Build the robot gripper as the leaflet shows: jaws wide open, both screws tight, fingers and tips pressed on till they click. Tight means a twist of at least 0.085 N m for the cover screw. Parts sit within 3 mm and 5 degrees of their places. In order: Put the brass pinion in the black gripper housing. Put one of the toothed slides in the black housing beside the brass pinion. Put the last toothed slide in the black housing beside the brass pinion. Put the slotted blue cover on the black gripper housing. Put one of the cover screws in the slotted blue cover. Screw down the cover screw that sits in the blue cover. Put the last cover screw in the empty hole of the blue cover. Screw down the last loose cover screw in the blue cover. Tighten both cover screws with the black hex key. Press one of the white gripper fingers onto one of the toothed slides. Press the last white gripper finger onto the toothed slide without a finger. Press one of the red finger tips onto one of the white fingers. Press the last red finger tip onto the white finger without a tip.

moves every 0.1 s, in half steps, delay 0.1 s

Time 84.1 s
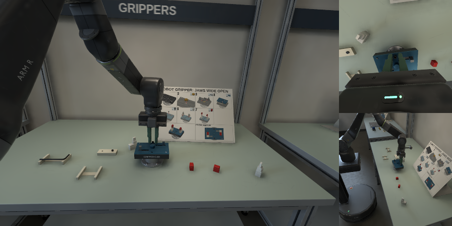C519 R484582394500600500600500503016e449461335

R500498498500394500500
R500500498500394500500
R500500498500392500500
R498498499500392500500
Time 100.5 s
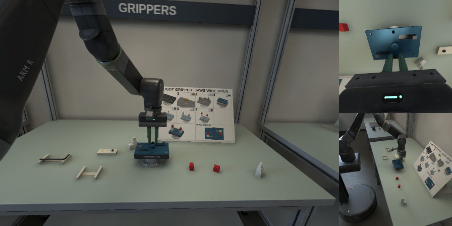C519 R484583394499600500401499484016e450461335

R500498498500394500500
R498498499500394500500
R500498498502392500500
R500498498502392500500
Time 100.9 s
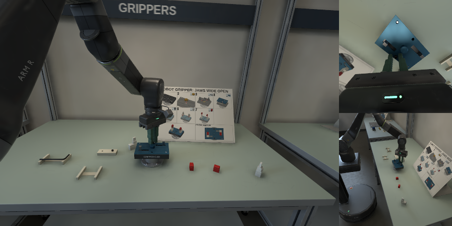C519 R484583394499600500444499417016e450462335

R500498498500392500500
R498498499500392498500
R498498499502394500500
R498498499500394500500
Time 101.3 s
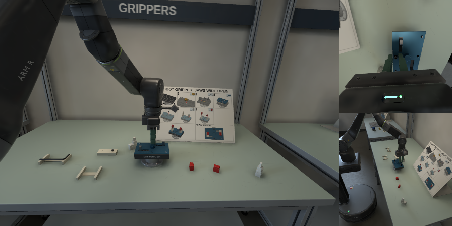C519 R484583394500600500523500403016e449462335

R500498498500392500500
R500500498500400500500
R500498498500438500500
hold
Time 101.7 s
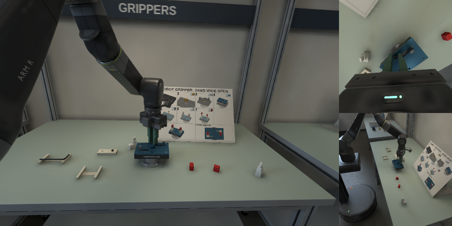C519 R484583394500600499583500444016e449462335

hold
R500498498502500500484
hold
hold
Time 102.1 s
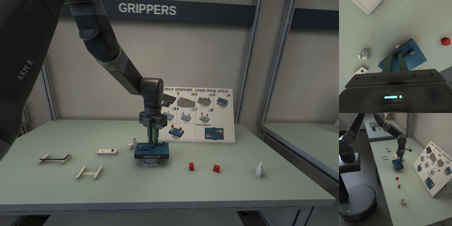C519 R484583394500600500585500448016e449461335

hold
hold
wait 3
R500500498500546500500
R500500498500592500500
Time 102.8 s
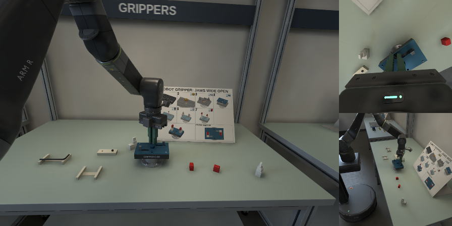C519 R484583394500600500585500448009e449461335

R500500498500606500500
R500500498500606500500
R500500498500608500500
R500500498500608500500
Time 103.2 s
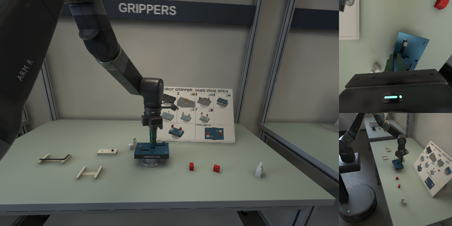C519 R484583394500600500527500404009e450461335

R500500498500606500500
R500500498500606500500
R500500498500608500500
R500500498500608500500
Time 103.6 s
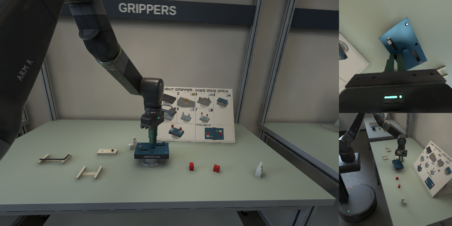C519 R484583394500600500457500410009e450461335

R500500500500608500500
R500500500500608500500
R500500500500606500500
R500500500500606500500
